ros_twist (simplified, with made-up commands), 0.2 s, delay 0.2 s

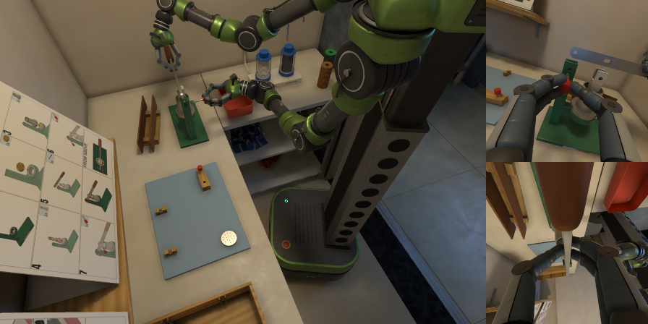R 692 -261 265, -30 41 -86, -88 -46 9, 2, tips 0 -10 144, 12 8 146, -12 8 146. L 538 -145 214, 86 51 -2, 50 -85 18, 5, tips 0 12 145, 12 -9 146, -12 -12 146. Base. Camera 293 754 993, 7 -60 -80, -100 -9 -2

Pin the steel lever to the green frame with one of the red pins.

right_twist: {linear: {x: -0.003, y: -0.004, z: -0.022}, angular: {x: 0.02, y: 0.02, z: 0.03}}
right_gripper: {position: 0.000}
right_thumb: {thumb_x: 0.000, thumb_y: 0.000, thumb_z: 0.000}
right_index: {index_x: 0.000, index_y: 0.000, index_z: 0.000}
right_middle: {middle_x: 0.000, middle_y: 0.000, middle_z: 0.000}
left_twist: {linear: {x: 0.000, y: 0.000, z: 0.000}, angular: {x: 0.00, y: 0.00, z: 0.00}}
left_gripper: {position: 0.000}
left_thumb: {thumb_x: 0.000, thumb_y: 0.000, thumb_z: 0.000}
left_index: {index_x: 0.000, index_y: 0.000, index_z: 0.000}
left_middle: {middle_x: 0.000, middle_y: 0.000, middle_z: 0.000}
cmd_vel: {linear: {x: 0.000, y: 0.000}, angular: {z: 0.00}}
